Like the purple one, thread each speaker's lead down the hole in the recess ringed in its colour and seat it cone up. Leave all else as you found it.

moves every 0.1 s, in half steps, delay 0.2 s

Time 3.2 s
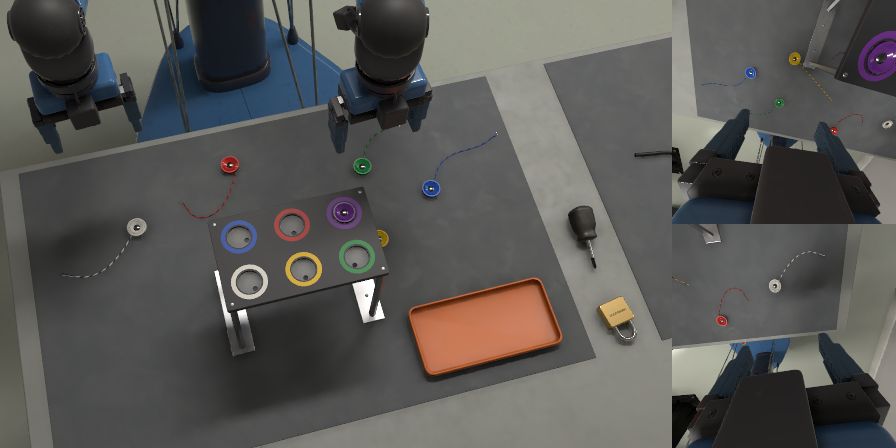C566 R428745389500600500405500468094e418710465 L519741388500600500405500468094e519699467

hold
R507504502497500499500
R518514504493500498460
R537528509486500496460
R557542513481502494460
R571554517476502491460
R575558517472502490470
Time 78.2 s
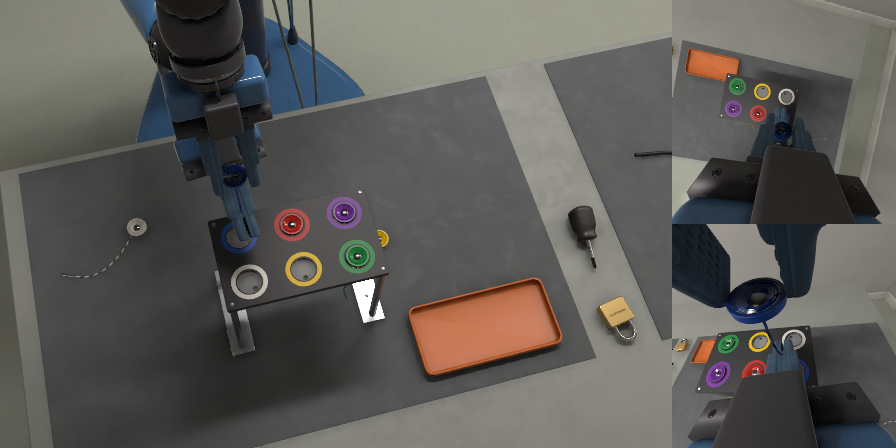C566 R481728346531549419407500464002e424709463 L479701350512591459404500472027e495676444

R498512501 L498512501
R498512501 L499512503
R501510502500500500511 L499510503
R501504502
hold
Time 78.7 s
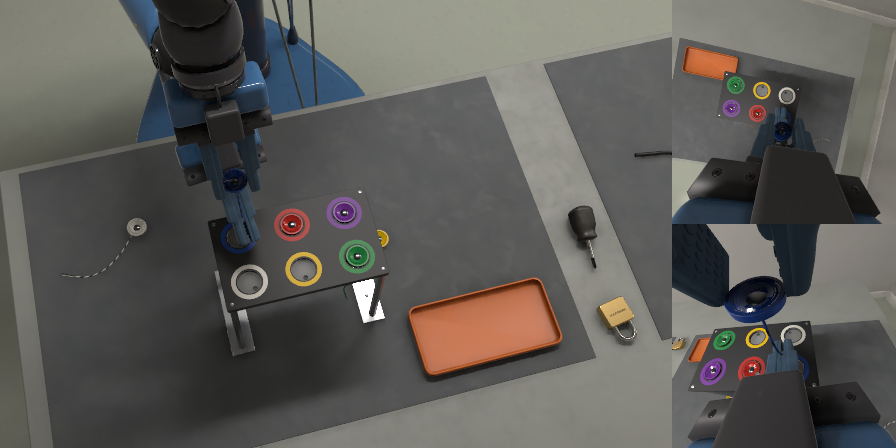C566 R481732346531549419407500464002e424709464 L478704350512591459404500472027e496677445

hold
R499500503500500500531 L500500500
R494498513 L499502498
R489496525 L499506496
R487490536503500501500 L498508494
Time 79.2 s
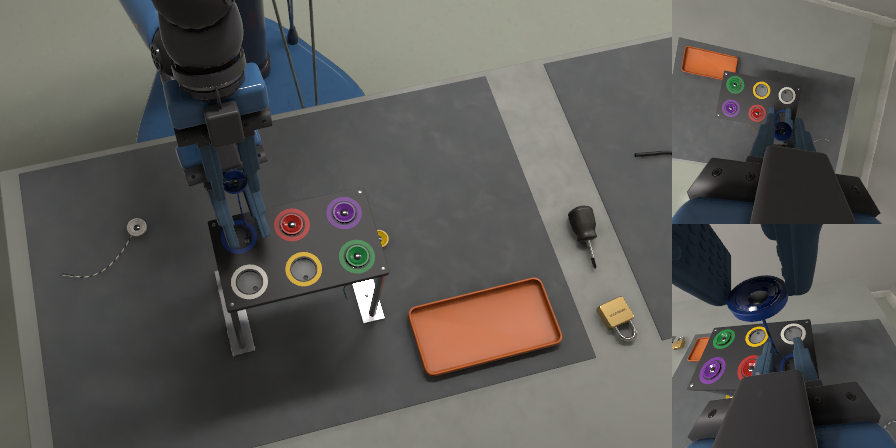C566 R480732346531549419407500464035e424709464 L478704350512591459404500472027e496677445

R484484541507500502500 L496510495
R483480539509500503500 L496510495
R485480532510500505500 L497508497
R492484520 L499506498
R497492509503500501500 L499504498
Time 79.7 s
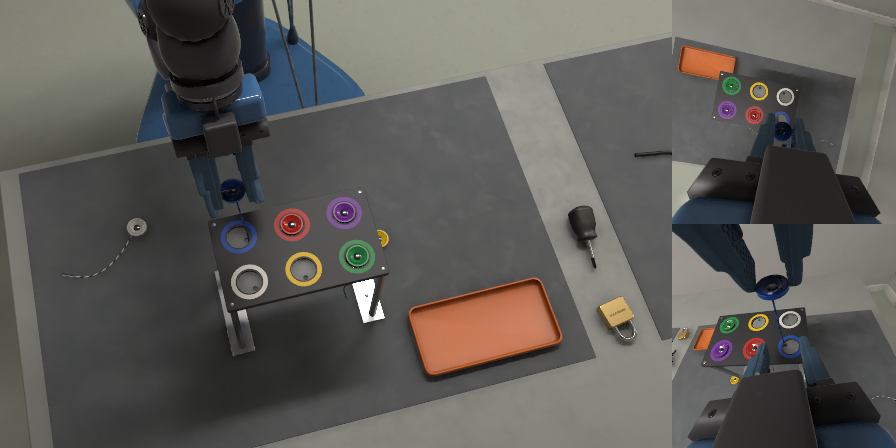C566 R476728357530555422407500464044e420711471 L478707348512591459404500472027e495676445

hold
hold
hold
hold
hold
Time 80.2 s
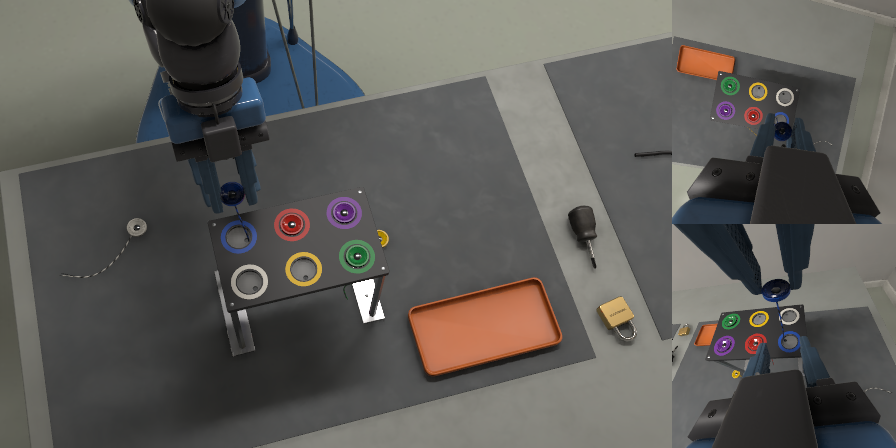C566 R475727358530556422407500464044e419711472 L478708348512591459404500472027e495676445

R500502506500502500500 L500504500500498500500
R499506517 L502512499500496500500
R495514531497504499500 L504524494500494500500
R492516540496508499500 L509534489500492500500
R490514547497510499500 L511540484498492501500
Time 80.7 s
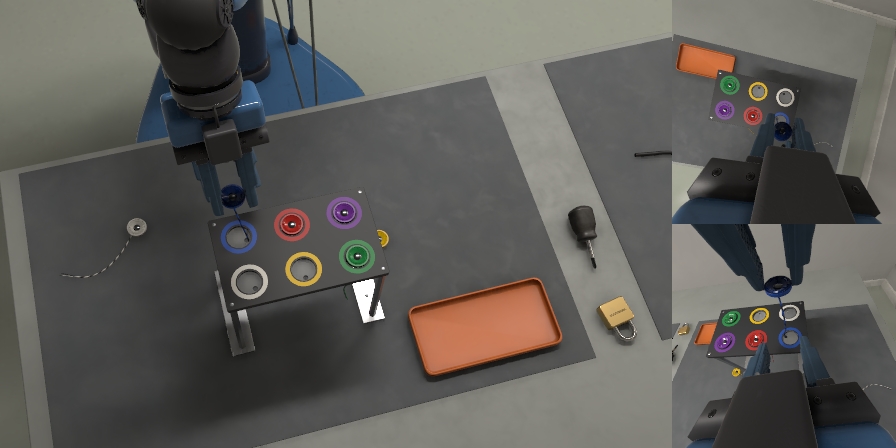C566 R475729362528555422406500466044e418711475 L478711347513591460405500470027e495676444

R490510547497508499500 L512546485498490501500
R487504544500508500500 L506548498500490500500
R483496544502510499500 L495548510500488500500
R480492540502510499500 L489550516498488501500
R479490539503510501500 L488550515498488501500
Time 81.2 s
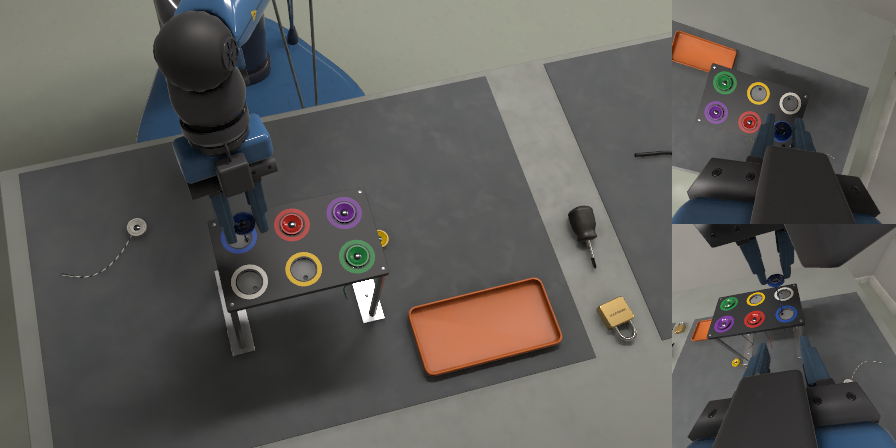C566 R472730374522554419403500474044e411710485 L480723345517591461408500460027e495676444

R481490532503508501500 L492544509500490500500
R485490524502506499500 L497534503500492500500
R492496513 L500520500
R497498505 L500508500
R501498502501500502500
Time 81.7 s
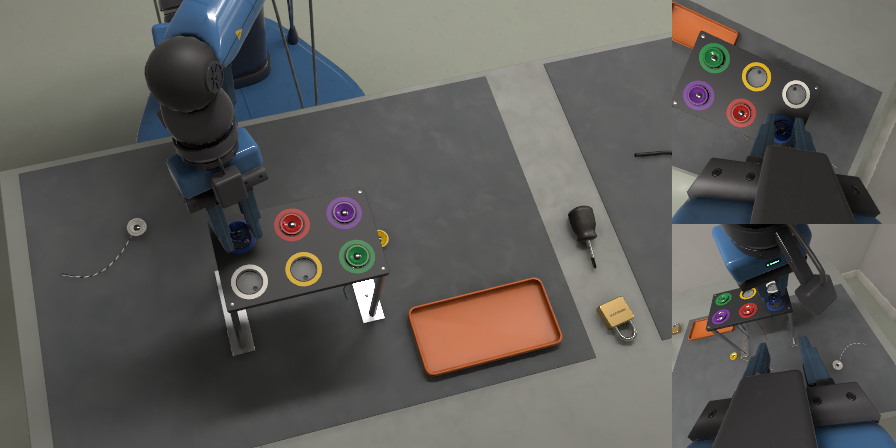C566 R467728382516556418402501481044e406709489 L478734348520590462412500453027e494676445

L500500500
R500500500
hold
hold
hold
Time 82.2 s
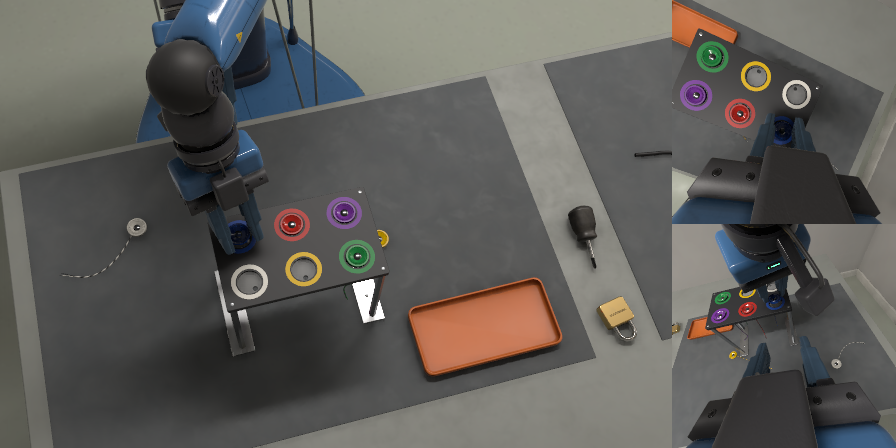C566 R467728382516556419402500481044e406709489 L478734347520590462412500453027e494676445

hold
hold
hold
hold
hold
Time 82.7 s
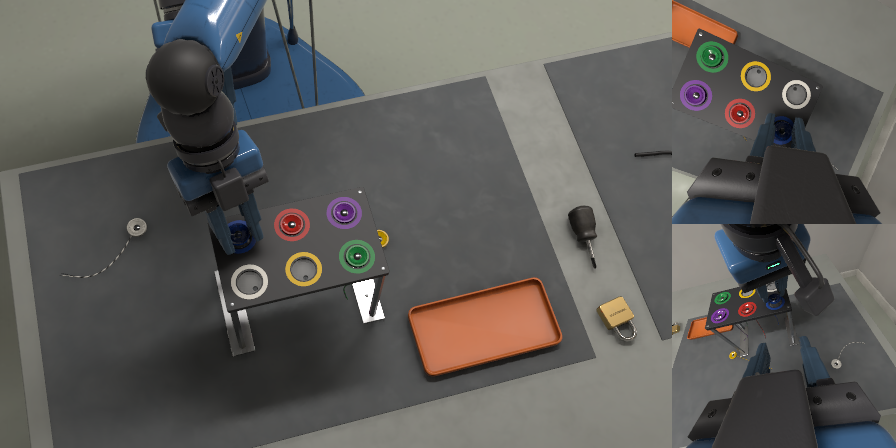C566 R467728382516556419402500481044e406709489 L478734347520590462412500453027e494676445

hold
L501504502
L501508502
L501510502
L501508502
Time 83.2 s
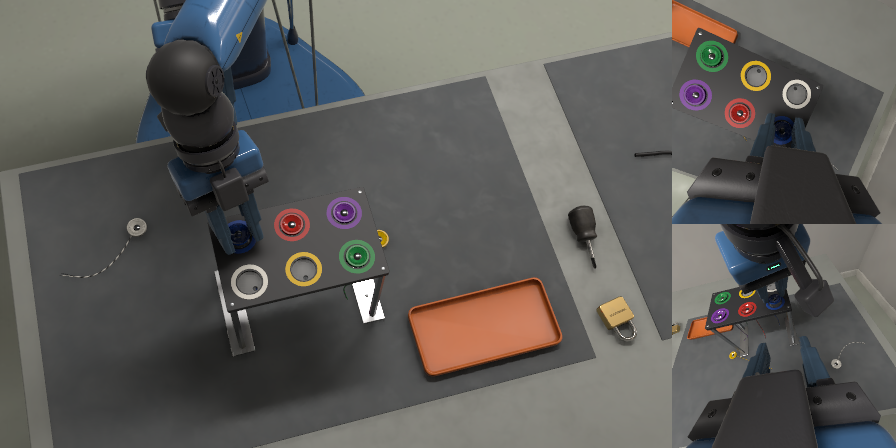C566 R467728382516556419402500481044e406709489 L478735348520590462412500453027e494676445

hold
hold
hold
L500500500500500500510
hold
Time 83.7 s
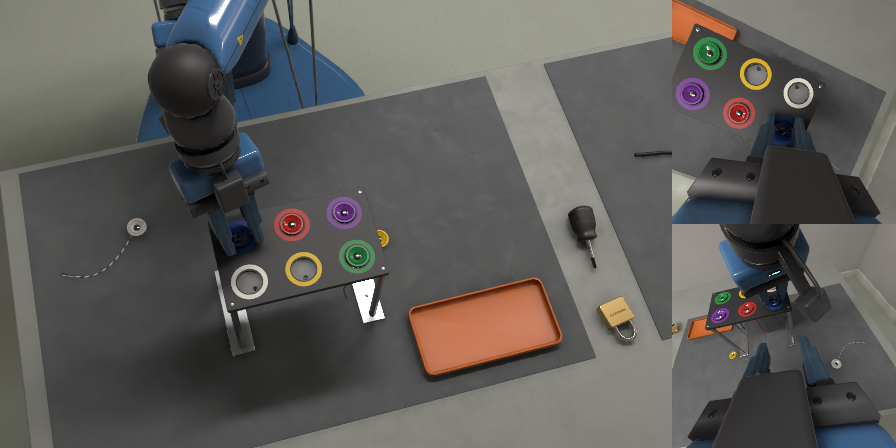C566 R467728382516556419402500481044e406709489 L478736348520590462412500453027e494676445

hold
hold
hold
hold
hold
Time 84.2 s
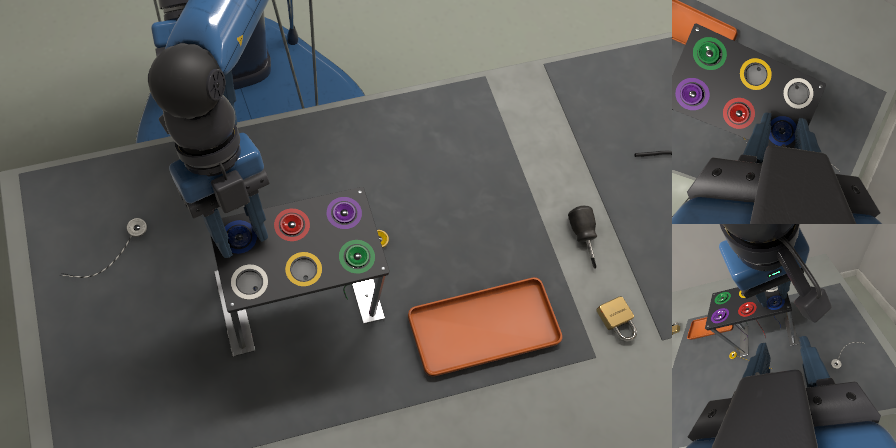C566 R467728382516556419402500481044e406709489 L478737348520590462412500453037e494676445

hold
hold
hold
hold
hold
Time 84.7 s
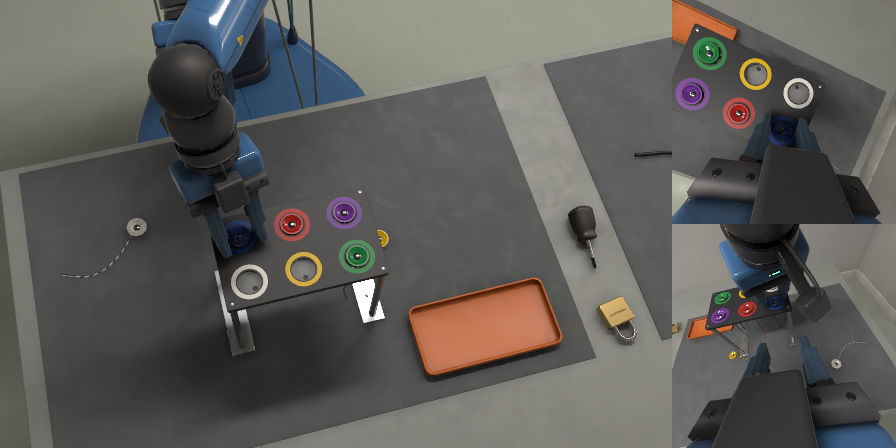C566 R467728382516556419402500481044e406709489 L478737348520590462412500453037e494676445

R496506499502496499500
R491516497504490501500
R481530494507480502500 L502498499
R472540490509470503500 L502498499500500500507
R467546490512466504500
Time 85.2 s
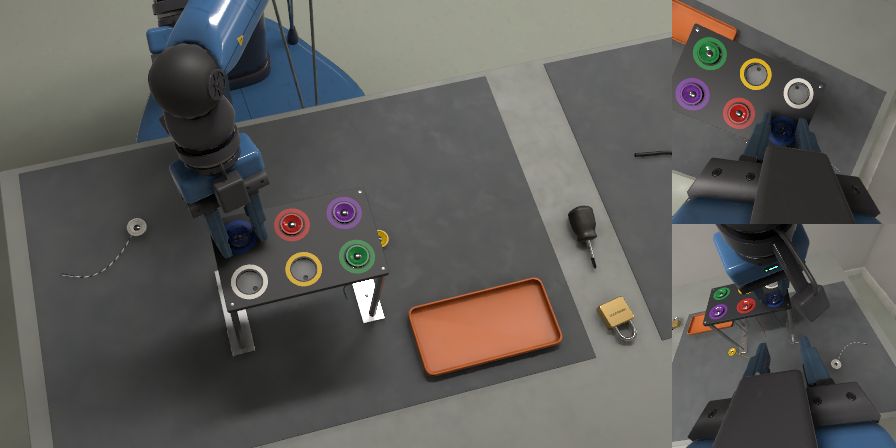C566 R466731381520558421403500475044e406709490 L478737348520590462412500453037e494676445

R467548490513466506500 L500498500
R469548489511466507500
R471546489511464507500
R471548489511464507500 L500500500
R469548489509464510500 L498500501
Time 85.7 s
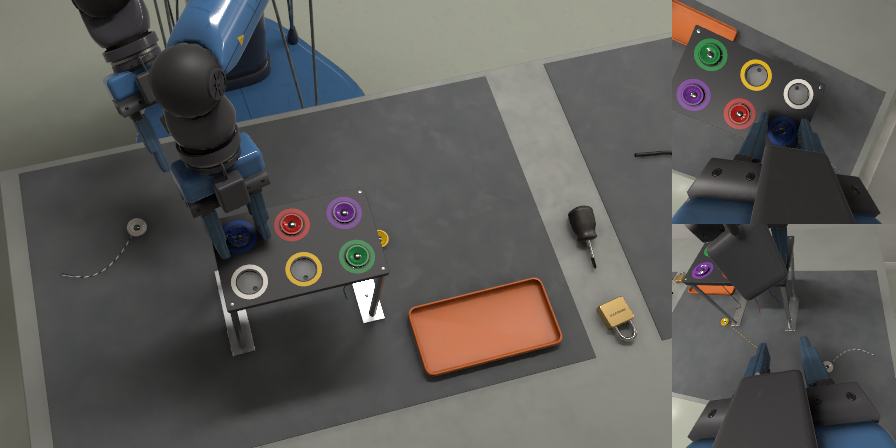C566 R457744379540567438416500446044e412709493 L478736348520590462412500453044e494676445

R470548491509464510500
R470546491510466511500 L498500501499498498500
R467548490508466512500
R467550490508464512500 L500498500500500500500
R467548490508466512500
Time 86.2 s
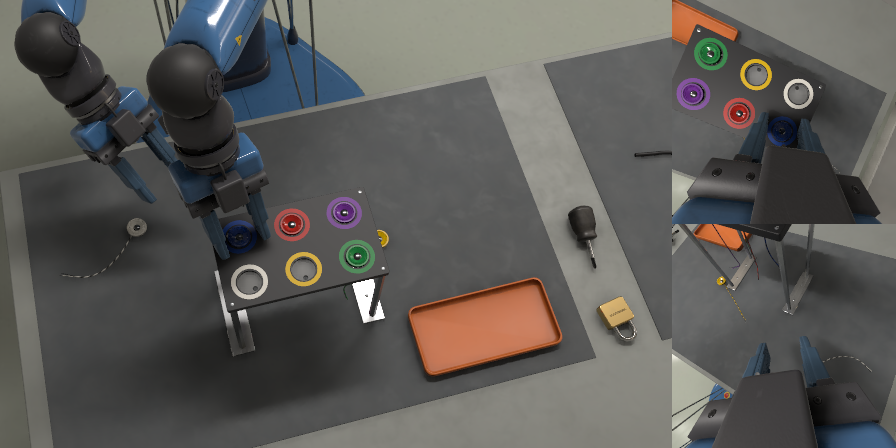C566 R448757376551576460438500421044e416711481 L478736348521590462412500452044e494676445

R468548492507466515500
R468548492505466515500
R470544491504468513500
R475536494504474511500 L499500503
R482526497503482508500
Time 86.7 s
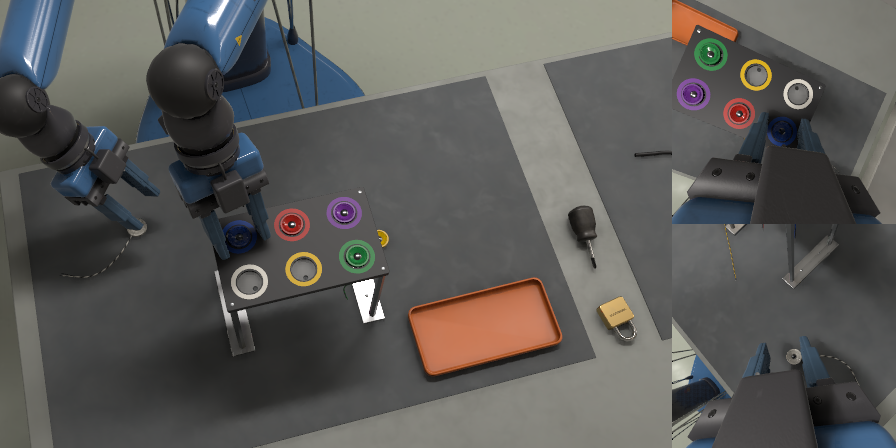C566 R439772373551584484470500404044e415709461 L478736348520590462412500453044e494676445

R489514499502490506500
R496506499
hold
hold
hold
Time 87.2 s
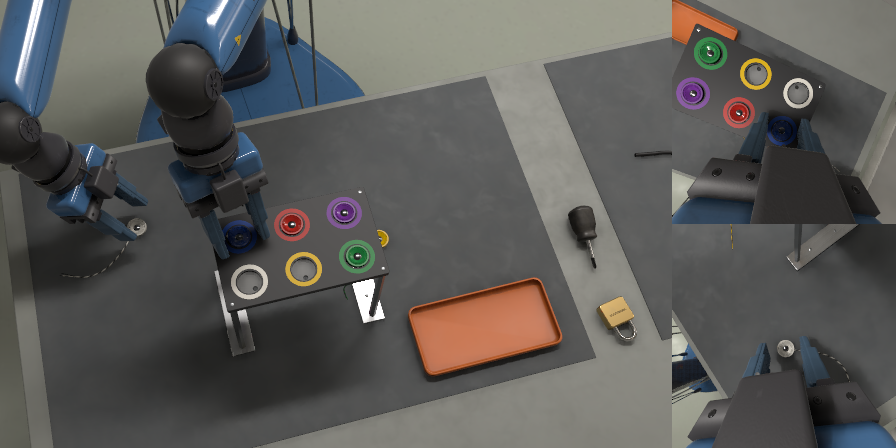C566 R436776372549587490479500402044e414708456 L478736348521590462412500453044e494676445

R500498500500504500500
R500496500500510500500
R500494500500520500500
R499494498498530501500
R499494498498534501500
R502494499500534500500
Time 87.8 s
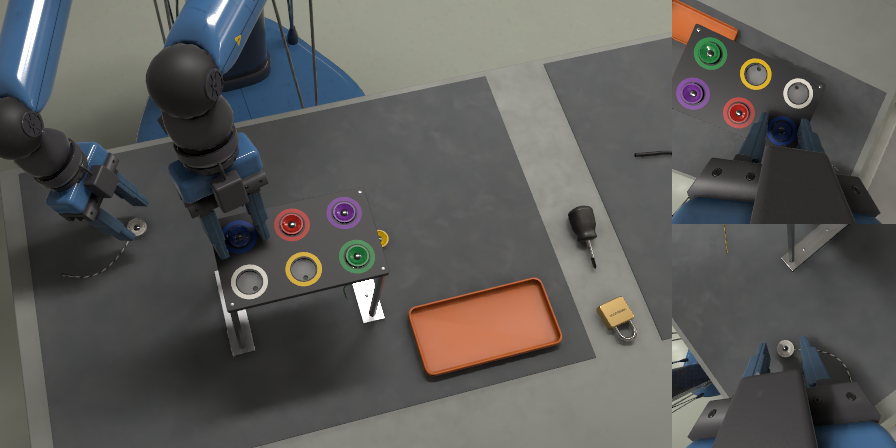C566 R436775372548587486471500404044e415709458 L478736348521590462412500453044e494676445

R501494497499536498500
R499496498499536498500
R499498498500536500500
R499498498500536500500
R500498500500536500500
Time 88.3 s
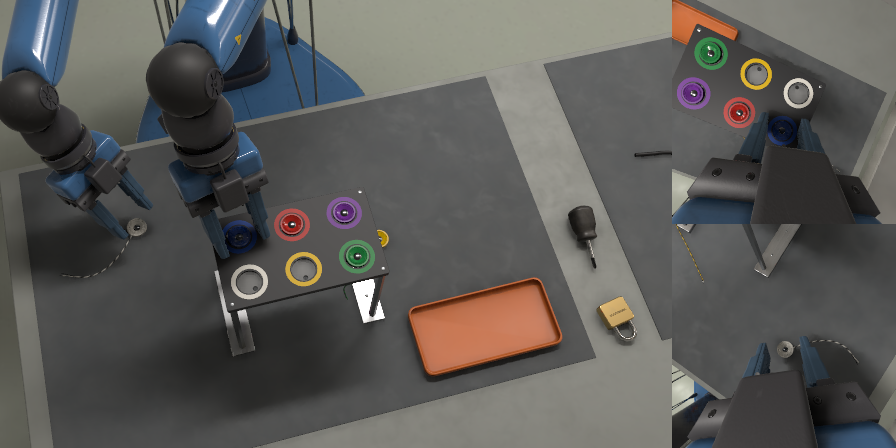C566 R436774371540586469439500421044e416710469 L478736348521590462412500453044e494676445

R502498499500534500500
R500500500500534500500
R499500498498536501500
R500500500500536500500
R500498500500536500500
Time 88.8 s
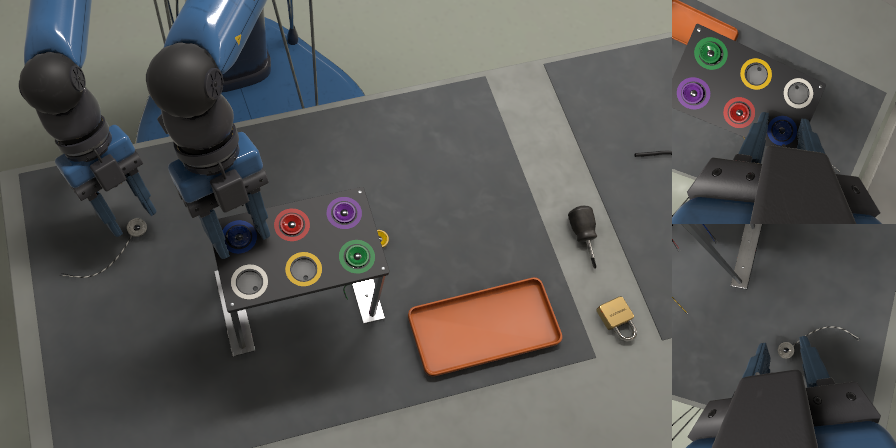C566 R436774371527587458416500446044e417711475 L478736348521590462412500453044e494676445

R498500501500536500500
R498500501500534500500
R498500501500536500500
R500500500500536500500
R501502502500536500500
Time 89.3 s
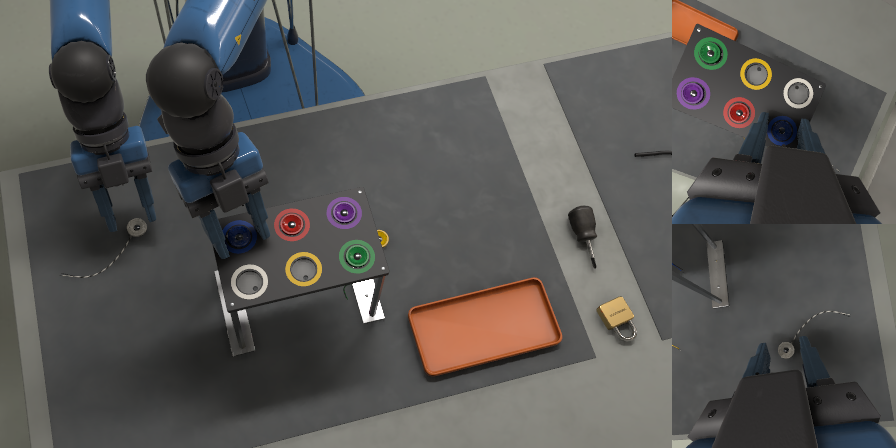C566 R436774371513587452403500474044e416711477 L478736348521590462412500453044e494676445

R499502503500536500500
R498502501500536500500
R498504501500536500500
R499504503500534500500
R499504503500532500500
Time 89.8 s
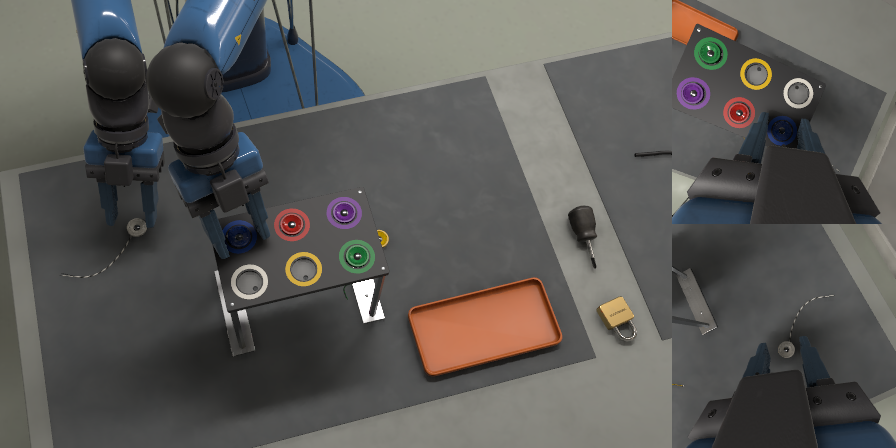C566 R435774371494587450401500512044e417711476 L478736348521590462412500453044e494676445

R499504503500526500500
R499504503500520500500
R500502500500512500500
R500502500
hold
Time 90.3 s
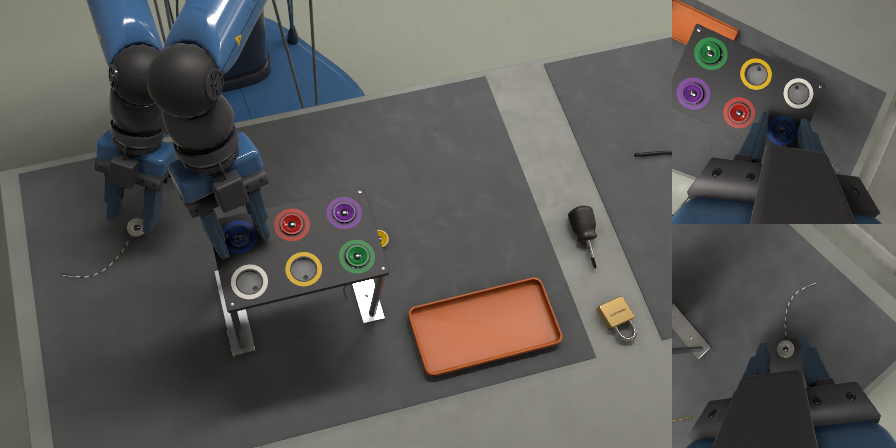C566 R435776372482586453407500536044e418711473 L478736348521590462412500453044e494676445

hold
hold
R500498500500496500500
R502496499500490500500
R502494499500480500500
R500494500500470500500
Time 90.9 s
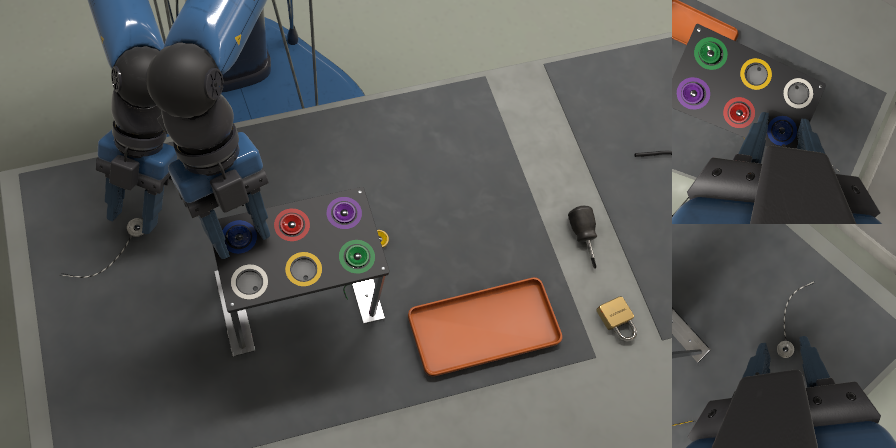C566 R435776371482587453407500536044e418711473 L478736348521590462412500453044e494676445

R500494500499466498500
R502494499500464500500
R501494497500464500500
R502496499500464500500
R502498499500464500500
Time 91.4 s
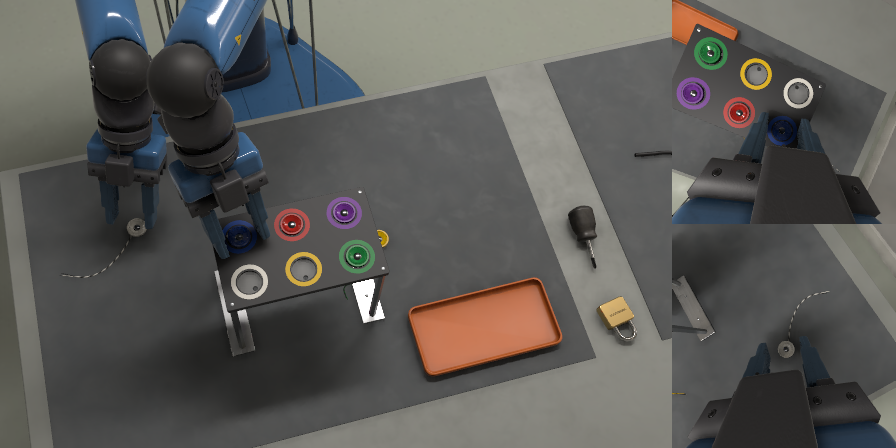C566 R435774371495587450400500509044e417711476 L478736348521590462412500453044e494676445

R502498499500464500500
R502498499500466500500
R500498500500466500500
R500498500498464501500 L500500500
R501500502500464500500
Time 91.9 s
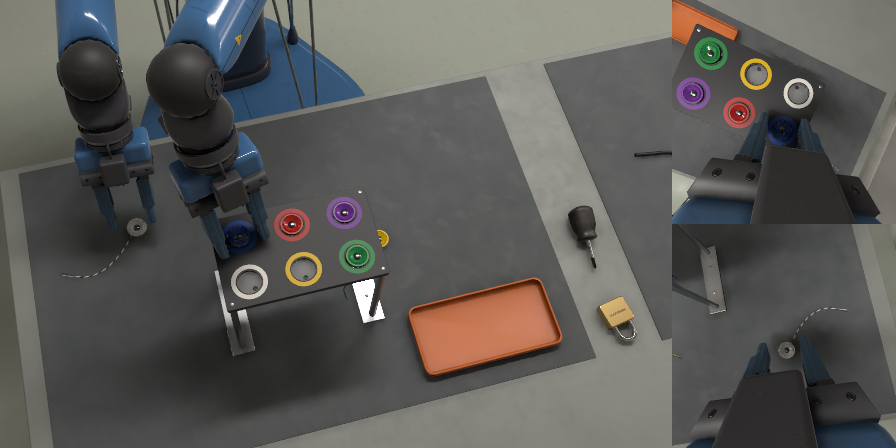C566 R436774371512587452403500476044e416711477 L478736348520590462412500453044e494676445

R501500502500464500500
R500500500500464500500
R502500499500464500500
R501500502500464500500
R499502503500464500500
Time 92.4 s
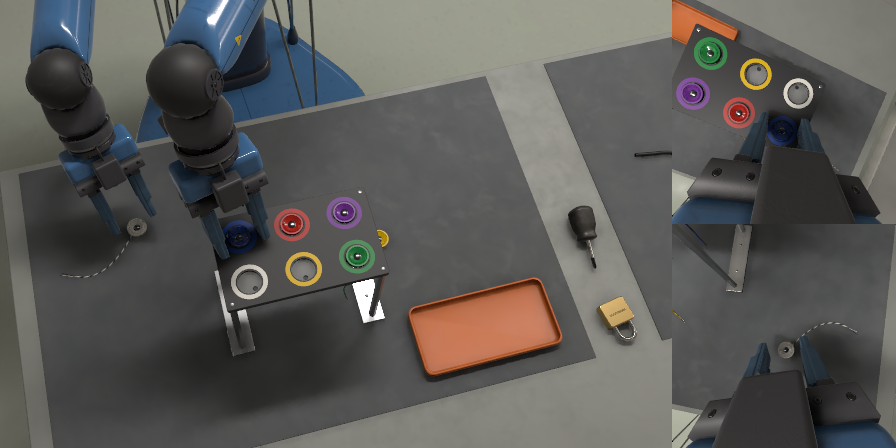C566 R436774371529586459419500441044e417711473 L478736348521590462412500453044e494676445

R501500502500464500500
R501500502500466500500
R501500502500466500500
R499504503501464502500
R501504502501464502500
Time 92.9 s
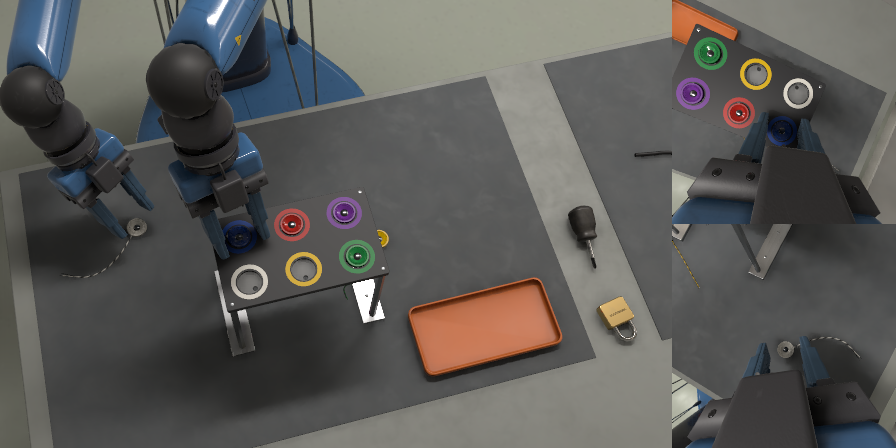C566 R436774371542586471443500418044e416710466 L478736348521590462412500453044e494676445

R501504502500466500500
R499504503500468500500
R499504503500472500500
R501504502500480500500
R501502502500490500500
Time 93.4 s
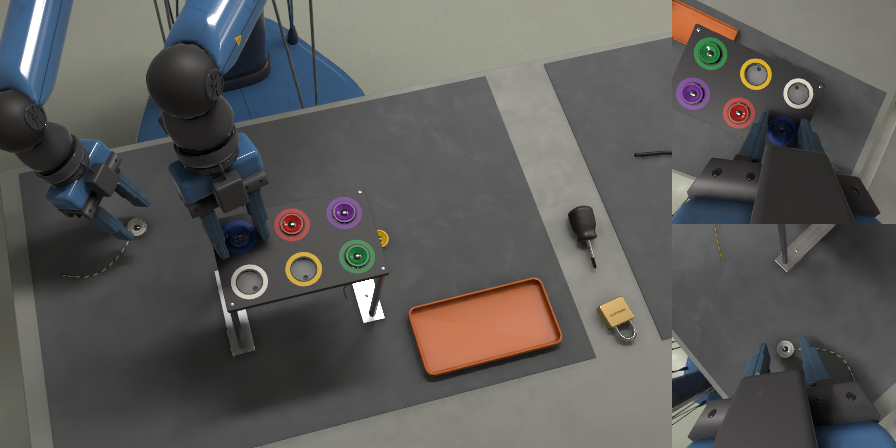C566 R436775372548587486472500404044e415709458 L478736348521590462412500453044e494676445

R501500502500496500500
hold
hold
hold
R500498500500504500500
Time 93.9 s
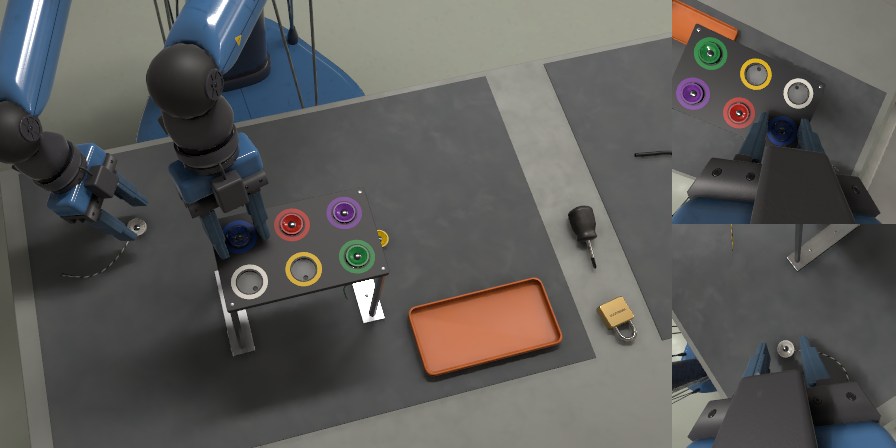C566 R436776372549586489480500402044e414708456 L478736348521590462412500453044e494676445

R500498500500512500500
R499496498500522500500
R499492498500530500500
R499492498500534500500
R502496499500536500500
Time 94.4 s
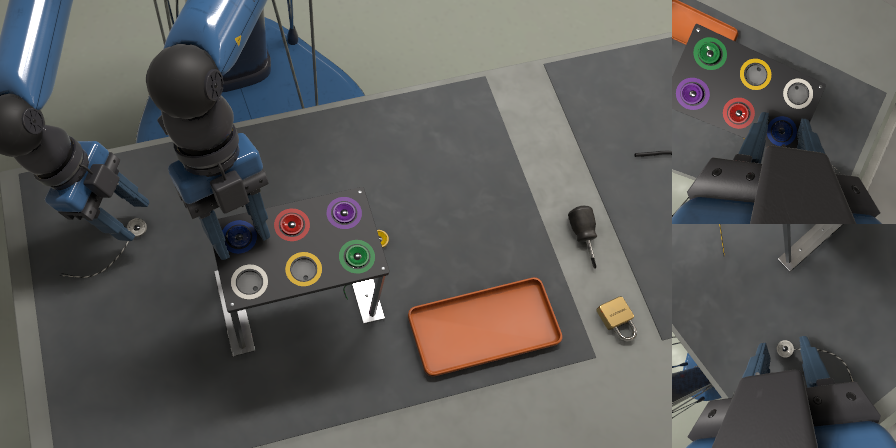C566 R436775372548586484468500405044e415709459 L478736348521590462412500453044e494676445

R501496497500538500500
R499496498500538500500
R500496500500536500500
R499498498500536500500
R499498498500538500500
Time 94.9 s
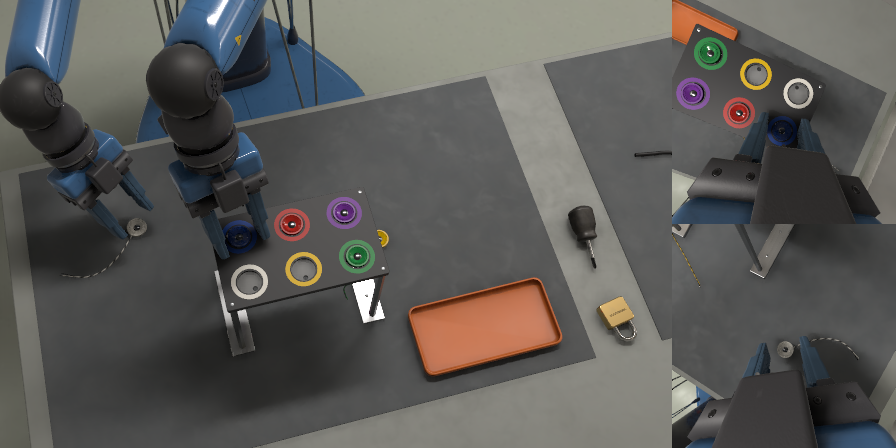C566 R436774371538587467435500424044e416710469 L478736348521590462412500453044e494676445

R500498500500538500500
R500500500500536500500
R500500500500536500500
R500500500500538500500
R500498500498538501500
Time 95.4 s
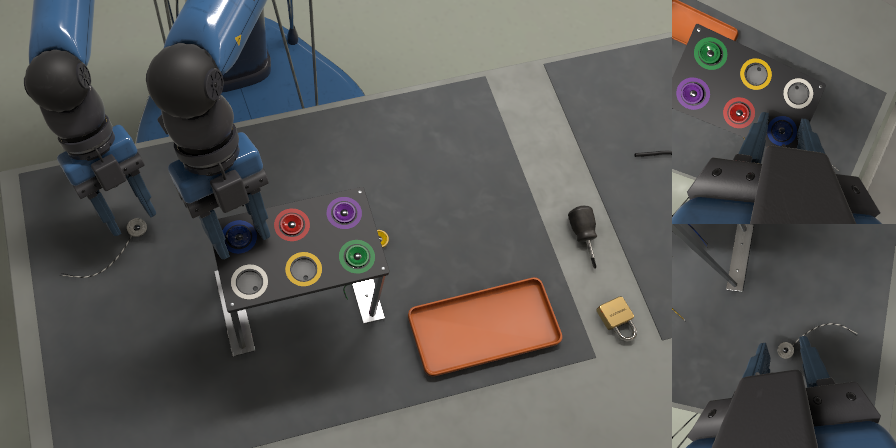C566 R436774371524587457412500452044e417711475 L478736348521590462412500453044e494676445

R500500500498536501500
R498500501500536500500
R498500501500538500500
R498500501499538498500
R499502503499536498500
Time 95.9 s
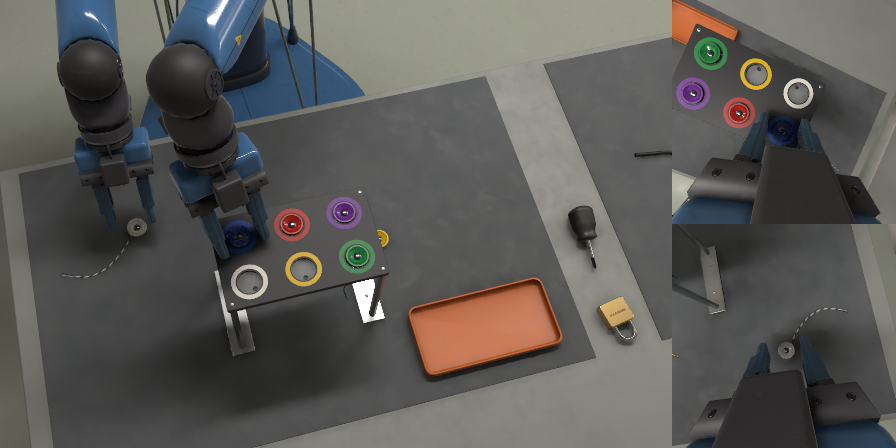C566 R436774371507587450401499486044e416711477 L478736348521590462412500453044e494676445

R499502503500536500500
R501502502500538500500
R499504503500538500500
R498504501500536500500
R498504501500534500500
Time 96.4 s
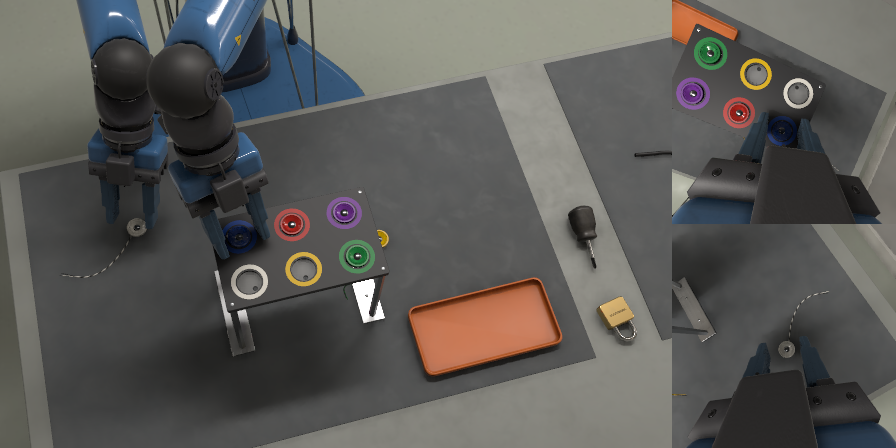C566 R435775371489586451402500521044e417711475 L478736348521590462412500453044e494676445

R499506503502528499500
R499504503502520499500
R500502500500512500500
hold
R501500502
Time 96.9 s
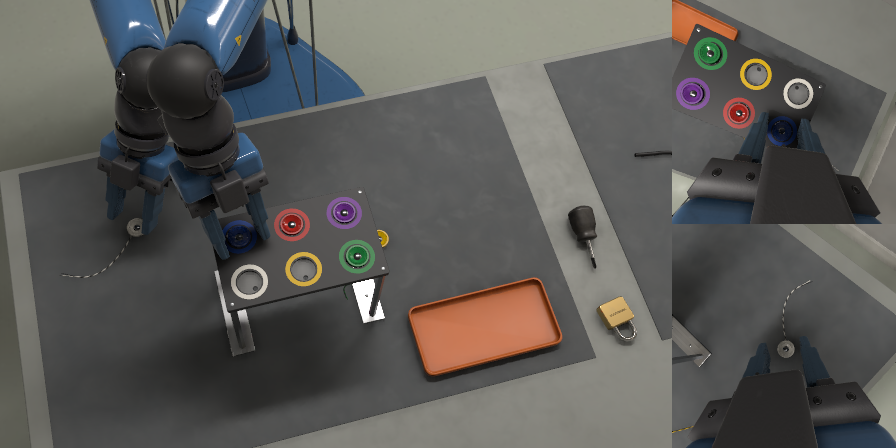C566 R435776371478587455410500543044e419711471 L478736348521590462412500453044e494676445

hold
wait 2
R499506496500500500494
R496512493
R496516493
R497518492
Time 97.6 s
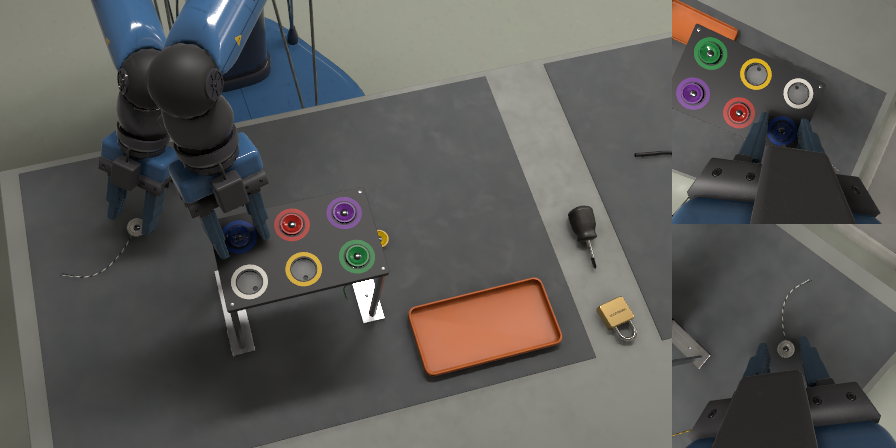C566 R435777371478587455410500543044e419710470 L478736348521590462412500453044e494676445

R499518496
R497512499
R500506500
hold
hold
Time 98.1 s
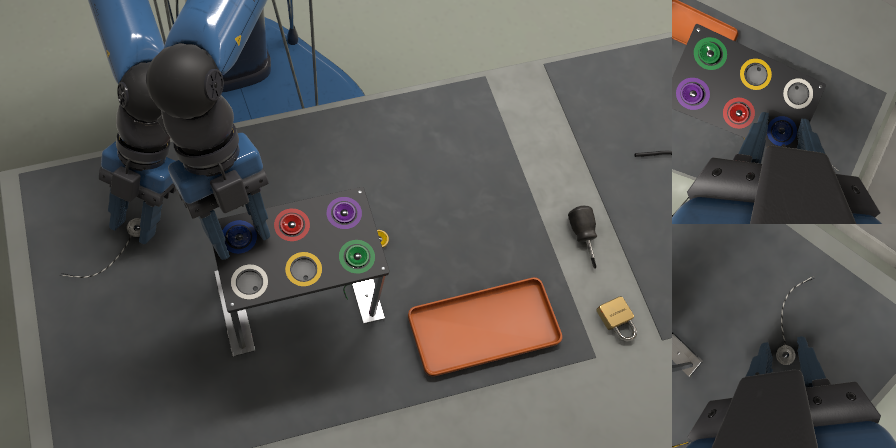C566 R434781370478587455410500543038e420710469 L478736348521590462412500453044e494676445

R498500501500500500462
hold
hold
hold
hold
hold
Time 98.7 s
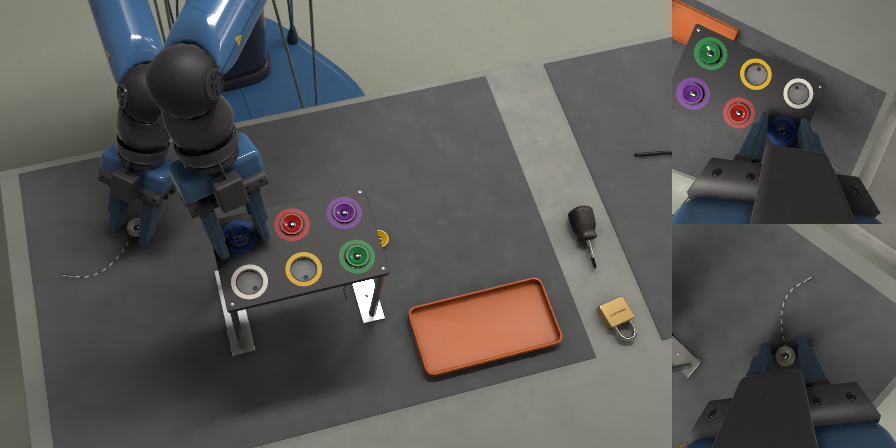C566 R434781370478587455410500543038e420710469 L478736348521590462412500453044e494676445

hold
hold
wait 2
R496486495500496500500 L501498502497502499500
R490468489502492499500 L501496502
R481444481504484499500 L501494504495504497500
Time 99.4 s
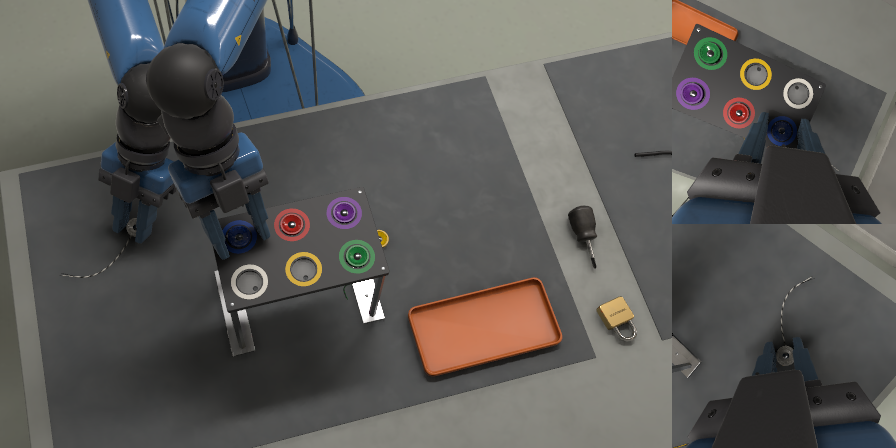C566 R434781370479587455410500543027e420710469 L478736348521590462412500453044e494677445

R472422473504478499500 L502490506490506495500
R470410468502474499500 L503490508489506493500
R474404464502472499500 L503490508489506493500
R480402465504472501500 L503490508488506496500
R488402464504472501500 L502490506488506496520
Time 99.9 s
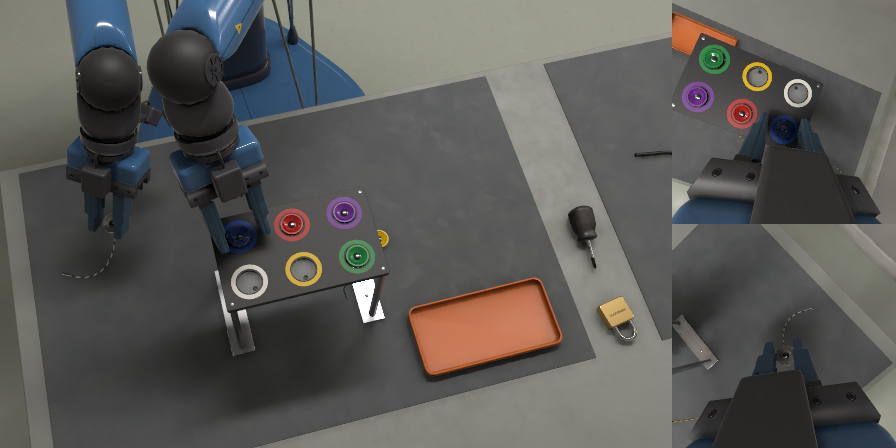C566 R429765364487588454404500527027e418710469 L478734349522587455410500456044e494682450

R502402461504472501500 L501490504487506494500
R514404460504472501500 L501490504487508494500
R527406462502472499500 L499490504488508496500
R541408463502472499500 L499490504488506496500
R551412464502472499500 L499490504488506496500
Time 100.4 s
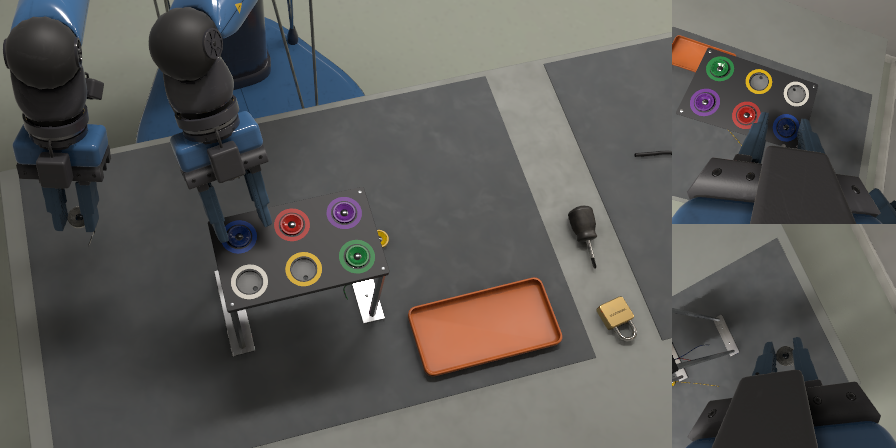C566 R428735353501590455400500498027e419707453 L479731350523579443407500463054e496690458

R558414464502474499500 L499488504488506496500
R564418464500474500500 L499490503490506495500
R567422467500472500500 L500492500491506497500
R572428468502472499500 L500492500489506497500
R578432468502472499500 L499492498486506496500
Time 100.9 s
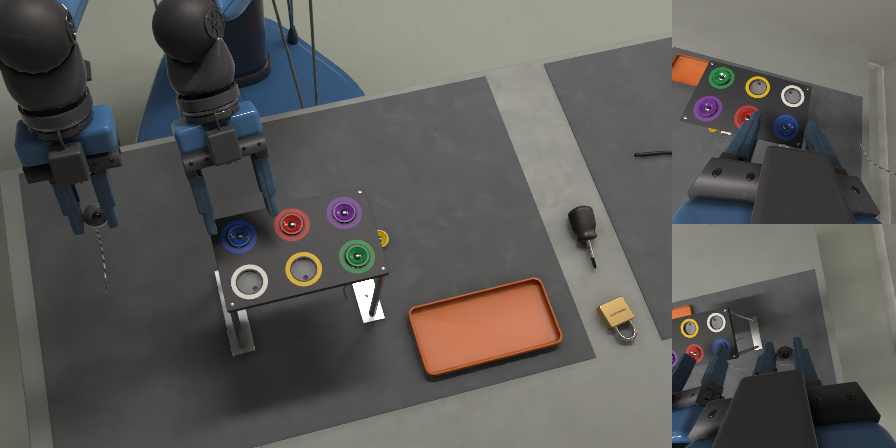C566 R441714344511590458403500475027e423701437 L478729351522572435405500468064e497693463

R585440472500470500500 L500492494488506496500
R589450477500470500500 L503492489488506496500
R593468482500470500500 L503494484486506496500
R591488489500470500500 L504498480489504497500
R577504498500474500500 L507500477491504499500
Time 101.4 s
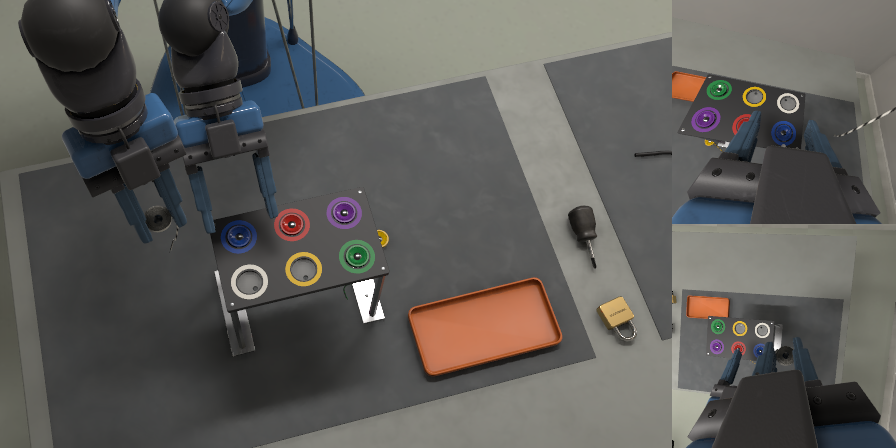C566 R463697335522590463414500449027e432689420 L478727350521564426404500474064e498696466

R560510503500480500500 L507498477491504499500
R542510505499486498500 L504500482493502498500
R527508506499490498500 L502498487
R511504503
R503500501 L499498498
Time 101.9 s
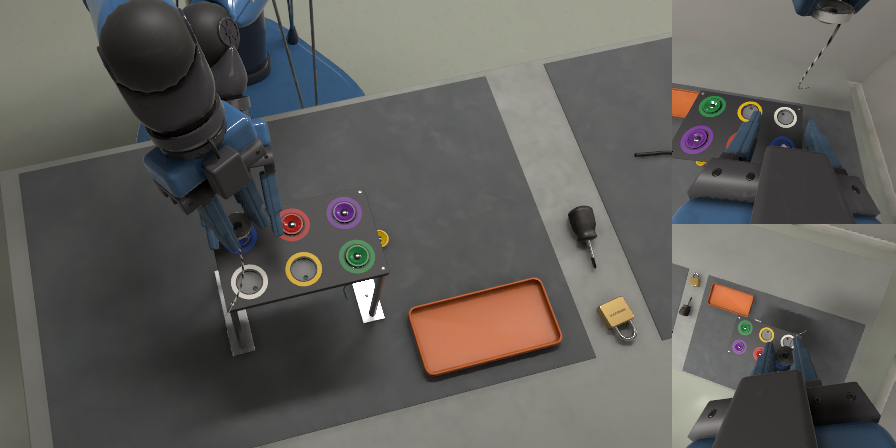C566 R483697334529591470428500431027e440684417 L480727343519556420403500477064e499695464

hold
hold
hold
hold
hold
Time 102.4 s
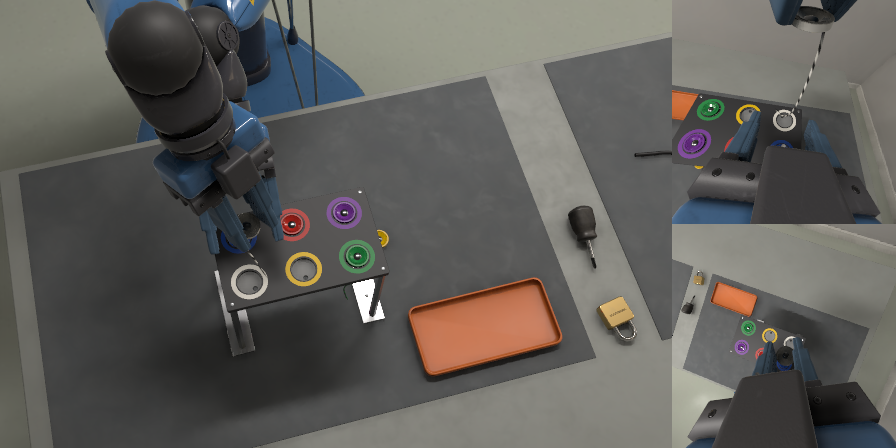C566 R484698334530590470429500430027e441684417 L480727343519556420403500477064e499695464

hold
hold
hold
hold
hold
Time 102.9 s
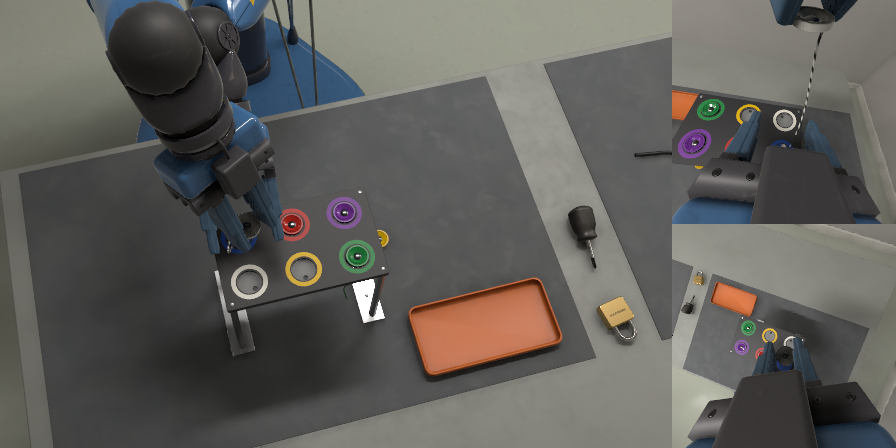C566 R484698334530590470429500430027e441684417 L480727343519556420403500477064e499695464

hold
hold
hold
hold
hold
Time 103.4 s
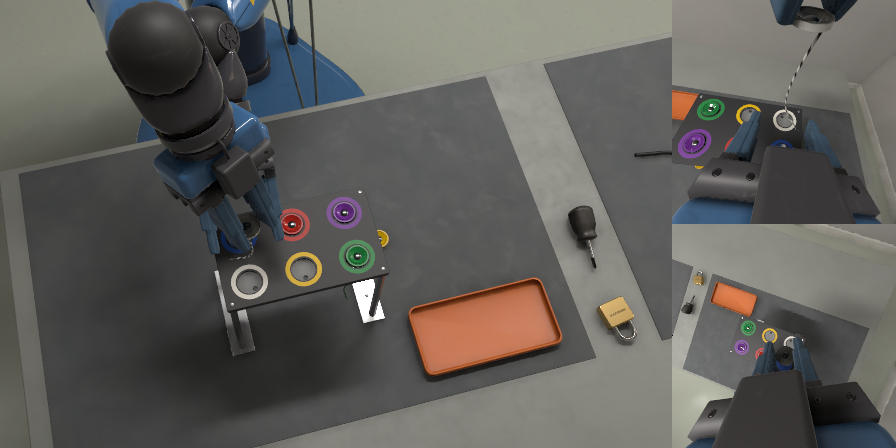C566 R484698334530590470429500430027e441684417 L480727343519556420403500477064e499695464

hold
hold
hold
hold
hold
